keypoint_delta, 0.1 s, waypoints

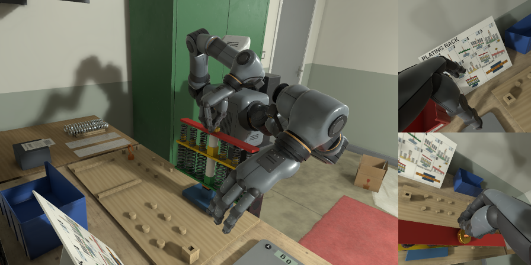R 59 289 764, 0 100 -1, -95 -1 -30, 0, tips 17 46 121, 24 53 126, 6 49 123, -14 43 56. L 98 314 424, -15 97 21, 80 0 60, 96, tips 17 13 122, 29 -106 123, 6 -107 125, -18 -107 121. Camera 1486, 2 38 93, 100 -6 0

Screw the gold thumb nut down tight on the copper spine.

R504496501514500506488500497t500477503i502518500m500521502r500497507 L501498503500502497500501497
